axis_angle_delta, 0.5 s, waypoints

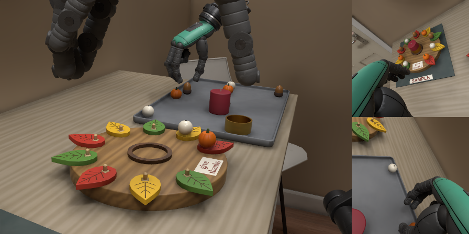R 437 -383 76, 0 0 -100, 90 44 0, 32, tips 15 23 124, 24 70 125, 7 70 125, -10 40 66, -21 39 60. L 440 269 232, 0 0 -100, -100 0 0, 96, tips 15 12 123, 21 -106 124, 4 -106 125, -13 -107 122, -28 -104 102. Base. Camera 416 530 282, 4 -95 -32, -100 -7 6

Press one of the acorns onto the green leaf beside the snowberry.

right position: 0.4 -10.5 -2.0; rotation: -0.88 0.10 0.46 0.2; gripper: 3.2; thumb: 0.0 0.0 0.0; index: 0.0 0.0 0.0; middle: 0.0 0.0 0.0; ring: 0.0 0.0 0.0; little: 0.0 0.0 0.0
left position: 0.0 0.0 0.0
base: 0.0 0.0 0.0
